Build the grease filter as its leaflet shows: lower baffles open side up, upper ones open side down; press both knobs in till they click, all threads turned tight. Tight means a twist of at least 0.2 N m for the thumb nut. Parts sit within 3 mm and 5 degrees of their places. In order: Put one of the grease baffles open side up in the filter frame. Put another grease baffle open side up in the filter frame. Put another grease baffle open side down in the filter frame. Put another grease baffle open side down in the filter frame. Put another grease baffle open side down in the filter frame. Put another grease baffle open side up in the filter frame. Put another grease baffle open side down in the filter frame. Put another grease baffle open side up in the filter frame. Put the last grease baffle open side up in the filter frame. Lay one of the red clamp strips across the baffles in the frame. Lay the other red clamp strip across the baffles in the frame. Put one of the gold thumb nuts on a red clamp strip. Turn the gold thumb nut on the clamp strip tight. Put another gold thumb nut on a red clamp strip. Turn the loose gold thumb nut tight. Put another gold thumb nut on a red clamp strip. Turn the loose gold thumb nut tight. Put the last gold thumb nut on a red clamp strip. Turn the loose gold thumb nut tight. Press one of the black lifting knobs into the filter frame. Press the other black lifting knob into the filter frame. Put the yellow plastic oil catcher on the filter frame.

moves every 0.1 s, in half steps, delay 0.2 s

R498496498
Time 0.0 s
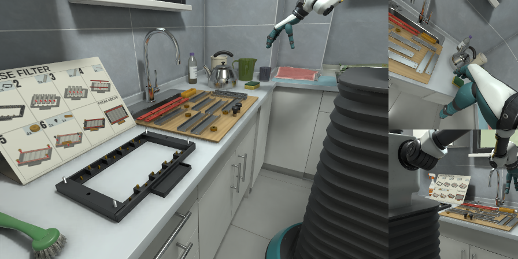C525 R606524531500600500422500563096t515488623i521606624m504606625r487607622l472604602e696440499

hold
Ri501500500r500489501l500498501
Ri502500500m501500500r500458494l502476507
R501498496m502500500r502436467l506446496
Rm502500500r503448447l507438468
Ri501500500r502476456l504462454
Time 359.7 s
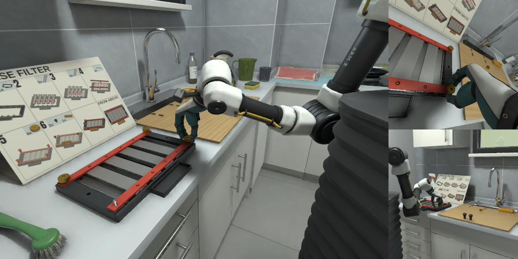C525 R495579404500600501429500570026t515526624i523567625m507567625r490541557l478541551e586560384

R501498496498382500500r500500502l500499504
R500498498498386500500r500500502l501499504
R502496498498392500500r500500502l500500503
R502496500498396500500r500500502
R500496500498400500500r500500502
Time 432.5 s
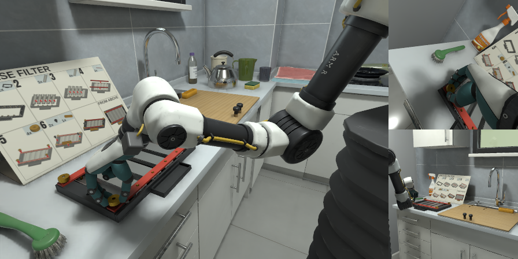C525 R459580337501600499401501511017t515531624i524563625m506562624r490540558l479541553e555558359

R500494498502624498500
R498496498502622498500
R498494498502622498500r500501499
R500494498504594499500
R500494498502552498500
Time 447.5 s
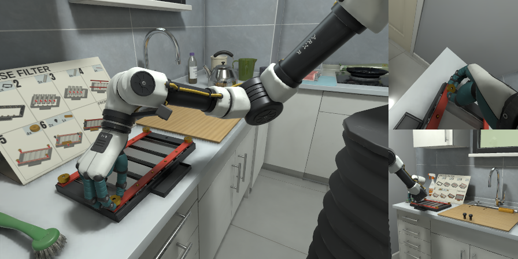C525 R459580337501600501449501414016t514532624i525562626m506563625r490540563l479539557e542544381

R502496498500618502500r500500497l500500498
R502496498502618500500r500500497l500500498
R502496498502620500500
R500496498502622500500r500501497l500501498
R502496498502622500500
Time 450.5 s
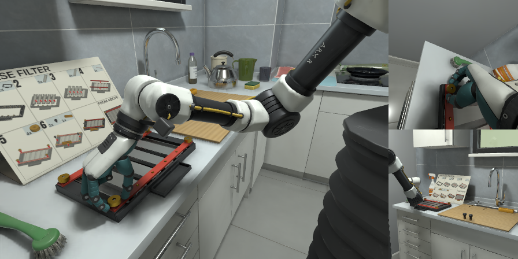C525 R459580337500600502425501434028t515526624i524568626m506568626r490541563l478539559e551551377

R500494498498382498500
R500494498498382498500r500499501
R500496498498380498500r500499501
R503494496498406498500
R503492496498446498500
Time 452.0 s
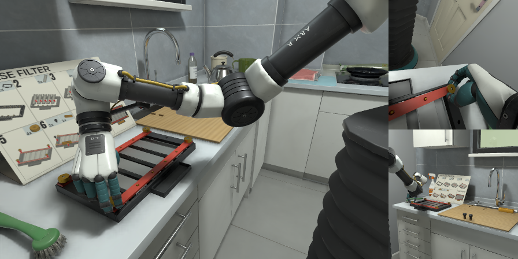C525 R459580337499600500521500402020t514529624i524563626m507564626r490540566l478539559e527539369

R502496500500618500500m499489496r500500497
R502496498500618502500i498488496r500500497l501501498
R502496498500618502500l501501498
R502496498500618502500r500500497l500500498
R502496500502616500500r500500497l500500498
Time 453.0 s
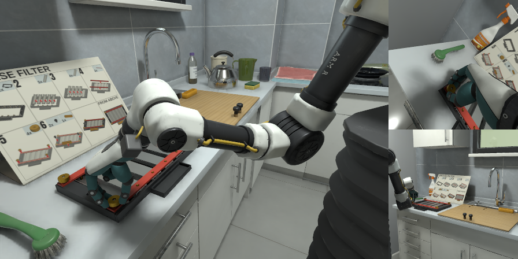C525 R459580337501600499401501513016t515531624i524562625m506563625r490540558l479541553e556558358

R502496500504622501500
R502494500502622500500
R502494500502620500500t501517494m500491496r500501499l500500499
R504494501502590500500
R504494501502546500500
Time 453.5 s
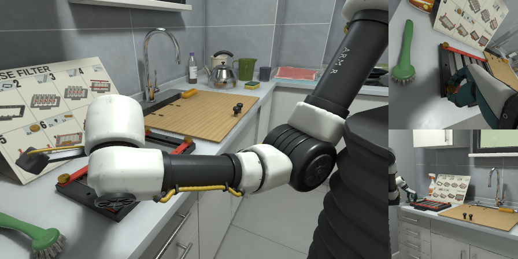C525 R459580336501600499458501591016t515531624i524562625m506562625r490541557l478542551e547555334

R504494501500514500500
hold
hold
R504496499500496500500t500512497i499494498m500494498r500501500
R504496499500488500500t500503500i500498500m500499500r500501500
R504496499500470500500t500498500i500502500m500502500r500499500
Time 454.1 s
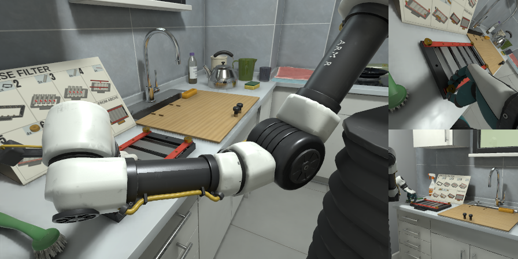C525 R459580337500600500488500599016t515530624i524561625m506562625r490542556l478542551e539549329

R504496501498448500500t500496500i500503500m500503500r500499500
R504498501498416500500i500503499m500504499
R502498500500392500500m500503500
R502496500500380502500t500500499
R502494500500376502500i500502500m500501500
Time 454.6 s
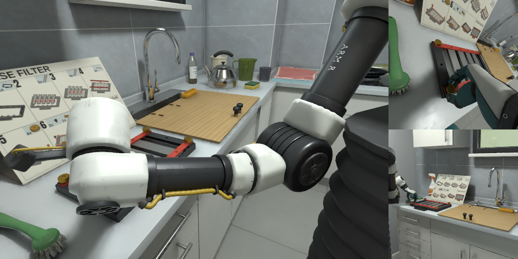C525 R459580337501600499458501591024t515527624i525565625m506565625r490542556l478542551e545553332

R502494500500378502500t500500501i499502500r500498503l500499501
R502496500500376502500t500499501m500501500r500499506l501498505
R500496498498378502500r500500505l500499504
R500494498498380502500r500500503l500499503
R502494498498382500500r500500502l501499505
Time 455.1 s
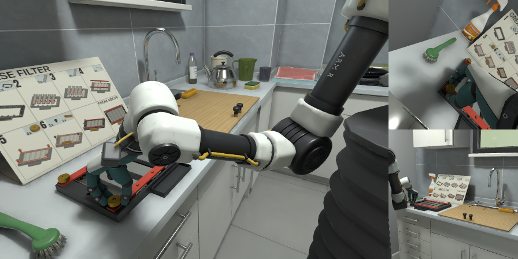C525 R459580337501600501401501515027t515526624i524567625m506568625r490540559l478540552e556559354

R502494498498384500500r500500502l501499504
R502496498496384499500r500500502
R500494498496384499500r500500502l500500501
R498494498496382499500r500500502l500500501
R499494496498382500500
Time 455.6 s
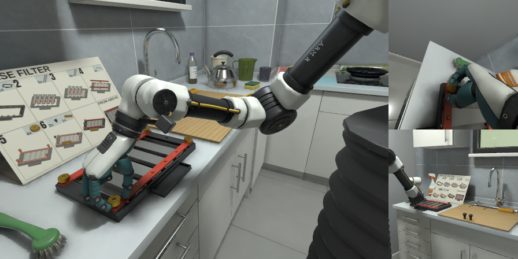C525 R459581337501600502431502427027t515526624i524568625m506568625r490541564l479539559e548548380

R501494496498380500500r500500501
R501494496498378500500
R503492496496406499500
R503492496498448498500
hold
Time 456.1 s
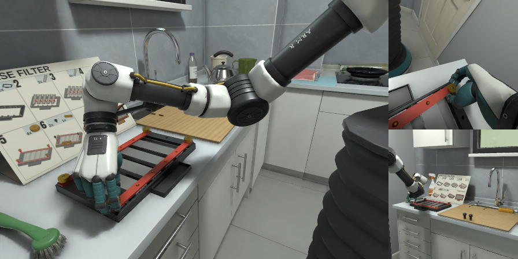C525 R459581338499600501522501402027t515526624i524568625m506568625r490540566l479539560e529540371

hold
hold
R501496496500504500500t500505500i500497500m500495500
R501496496500510500500
R502496498500528500500t500505500i500497501m500495500
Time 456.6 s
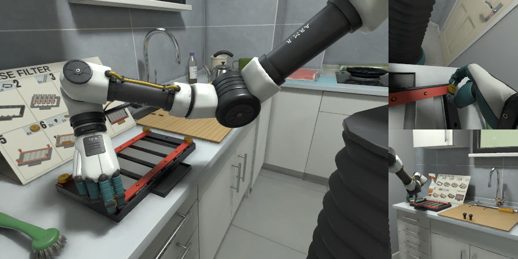C525 R459580337500600500543500410027t515526624i524568625m506568625r490540566l479539560e523537365

R504496501500550502500t500499500i500497501m500495500
R504498501500582502500t500499500i500495500m501500500
R504498501500604500500t501502499i500498499m500499499
R504496501500616500500t501510498i499496499m500496498r500500499l500500499
R502496500500618502500t502517495i498493497m499491496r500500497l501500497
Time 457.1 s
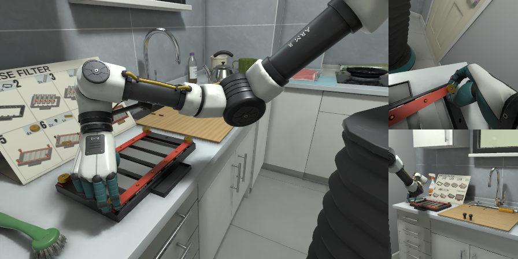C525 R459580337500600501513501401020t515528625i524564626m506563626r490540566l479539560e530540373

R502496498500618502500t502520494i498489497m499488496
R502496498500616502500i498489496r500500497
R502496498500616502500m500489496r500500497l501500497
R500496498500616502500
R502496498502620500500r500500497
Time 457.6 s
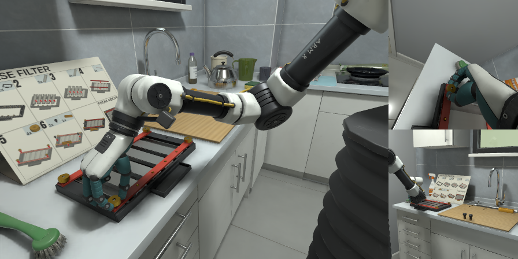C525 R459580337501600501427501432017t515532624i524563625m506563626r490540563l479539557e549549380

R502496498502622500500t501519494r500500497l500500498
R502496498502622500500
R500496498502622498500
R500496498502622498500r499501498l500501499
R500496498502622498500
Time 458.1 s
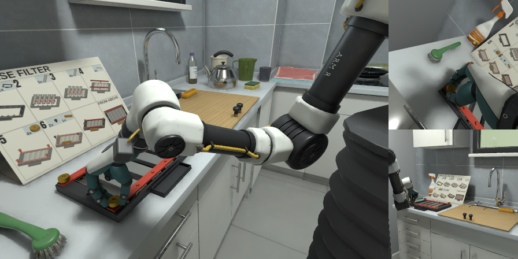C525 R459580337500600499403500522017t515531624i524563625m506563626r491540558l479539553e556559352

R502496498502622500500
R502496498502622498500i498491497r500502499l500501499
R502494498502592498500
R502494500502546500500
Rt501518494m499490496r500501499l500501499
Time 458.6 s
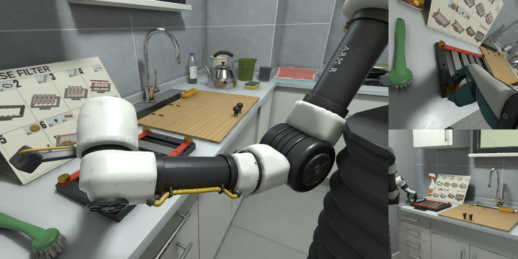C525 R459580336500600499467501594017t515531624i524562625m506563626r490541557l478540552e543552331

Rt501513496i499494499m500493497
R504494501500500500500
Rt501515495i499493498m500492496
Rt500514496m499493497
R502496498t500510497i499495498m500495498
R502496498500496500500t500502500i500499500m500499500
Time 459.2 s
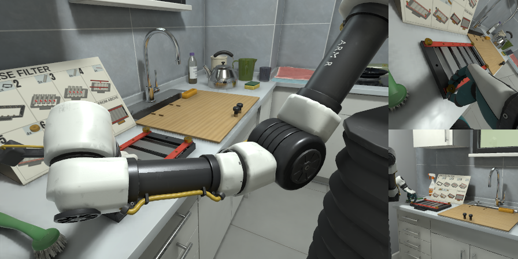C525 R459580337500600500487500599017t515531624i524563625m507563625r490543555l478542551e539550329

R502496498500488500500t500498500i500502500m501502500
R502496498500468500500t500496500i500504500m500503500
R502496498500442500500t500495500i500505500m500505500
R504496501500412500500
R504496501500392500500t500498500r500500501l500500501
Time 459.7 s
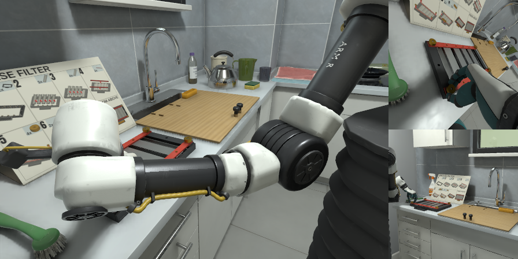C525 R459580336501600500474500597023t515528624i524566625m507565626r490543555l478542551e540551330

R504496503500382500500r500498504l500499504
R502496500500378502500t500501500r500497505l501497504
R502498500500378502500r500498506l501499504
R502496498500378502500
R502496498498380500500l500500502
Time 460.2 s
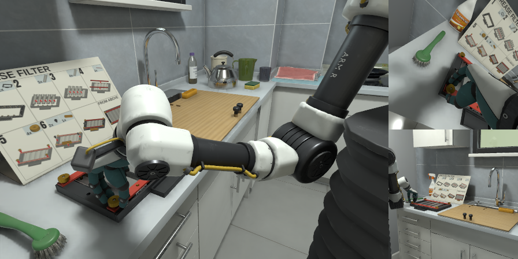C525 R459580337501600501408501539029t515525625i524569626m506569626r490540560l478540554e554558343

R502496498498382500500r500500502l500500502
R502496500498382500500i500499500r500500502
R502496500498382500500r500500502l500500502
R500496500498384498500r500500502
R498496500498384498500
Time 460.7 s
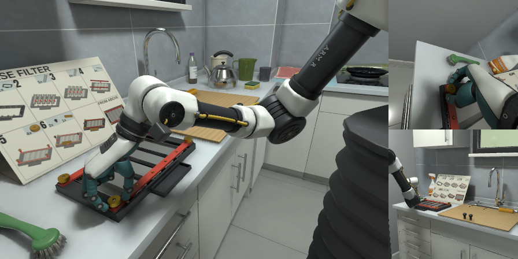C525 R459580337500600502416501445028t515526625i524568626m506569626r490540564l478540557e553553373

R498496498496384497500l501500501
R500494498496384499500
R500494498498380498500l501499501
R500494498498382498500
R503494496498414498500
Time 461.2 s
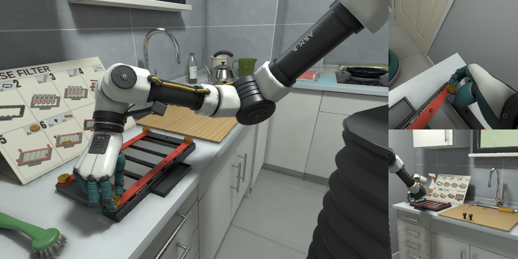C525 R459580337499600501496501400028t515526625i524568626m506569626r490540566l479540559e536542378

R505494497498456498500
hold
hold
hold
R502496500502502500500t500506500i500494500m500494500
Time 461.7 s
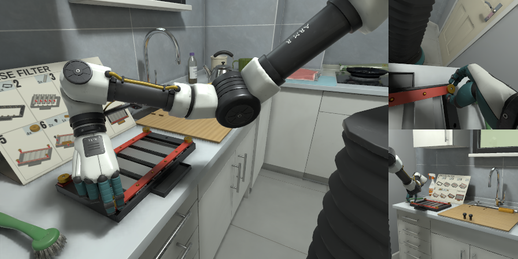C525 R459580337499600500543500410028t515526625i524568626m506569626r490540566l479539560e524538365

R500496500502508500500
R502496500500528500500i500494500m500493500
R502496500500552500500t500501499i499497499m500498499
R504498503500578500500t501509497i499494498m500496497r500500499l500500499
R504498503500596500500t502516495i498491497m499492496r500500497l500500497
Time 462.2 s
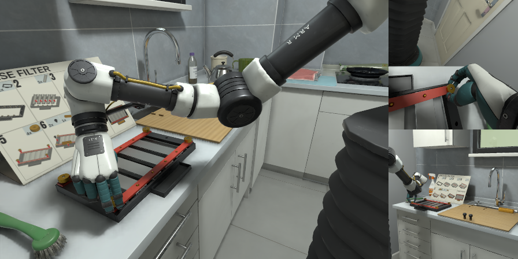C525 R459580337500600500532500405019t514529625i525564626m507564626r490540566l479539560e525538366

R504496501500606502500t503520493i498489496m499490495
R502496500500610502500t503519494r500500497l501500497
R502496498500610502500t503518494i498488496m500490496r500500497l501501497
R502496498500612502500
R502496498500612502500r500500497l500500498
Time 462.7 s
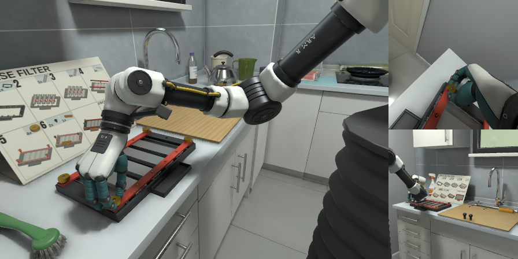C525 R459580337500600501455501411016t514532624i524563625m506563625r490540562l479539556e541544381

R502496498500612500500r500500497l500500498
R502496498502610500500
R500494498502610500500
R500496500502612500500r499501498l500501499
R500496500502612500500
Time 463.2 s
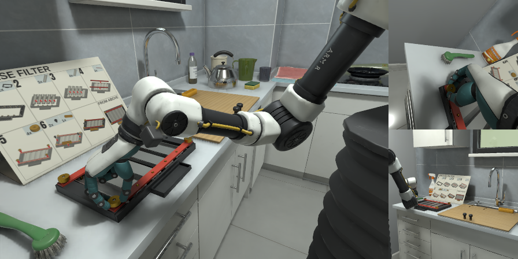C525 R459580337501600500402501481016t514532624i525563625m506563625r491540558l479540553e555555369

R500496500502610498500
R500494498502610498500t503519494r500502499l500501499
R500494500502610498500
R502494500504604501500
R502494500504570501500
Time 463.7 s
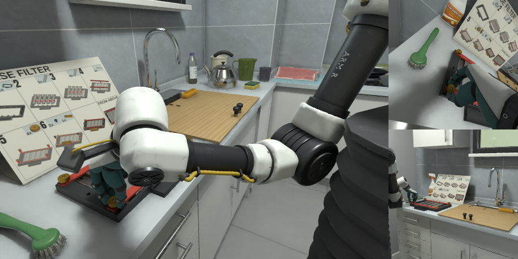C525 R459580337501600499425502566016t515531624i525562625m506562625r490542557l478541552e553558341

R502494500502532500500
R502494500
hold
hold
R502494500500498500500t502510498i499495499m500496499
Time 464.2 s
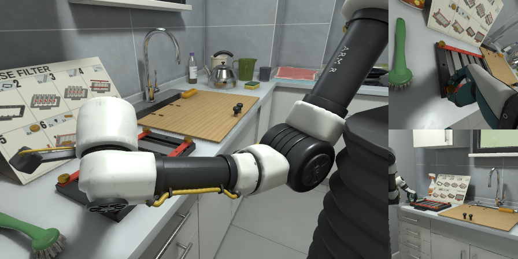C525 R459580337501600500457501590016t514531624i525562625m506562625r490542556l478541551e545554332

R502494500500492500500t500499500i500499500m500499500
R502496500500472500500t500498500i500502500m500502500
R502496500500448500500t500496500i500504500m500504500
R504496499500422500500i500504500m500505500
R504498501500404500500m500503500
R504498501500392502500i500502500r500499502l500499501
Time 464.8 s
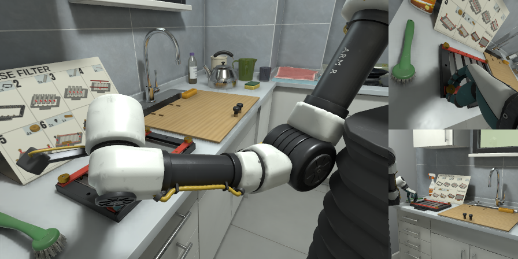C525 R459580337501600500443501582022t515527625i525564625m506564625r490542556l478541551e548555335

R502496500500390502500i499502500r500500504
R502496498500390502500m500501500r500499503l501498505
R502496498498388500500t501500500r500499506l501499504
R502498498498388500500
R502496498498390500500r500499505l500500502
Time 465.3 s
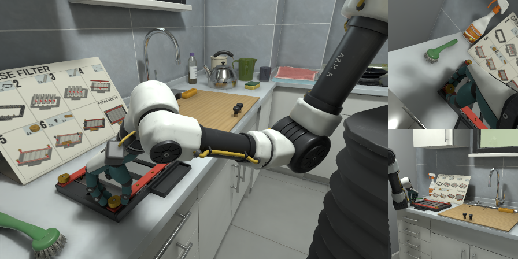C525 R459580337500600501401500512027t514526625i524568626m506567625r490542559l478540553e556558354

R502498498498390500500r500500502
R502496498498390500500r500500502l500500502
R500496500498390498500
R500496500498390498500l500500502
R500496500498390498500
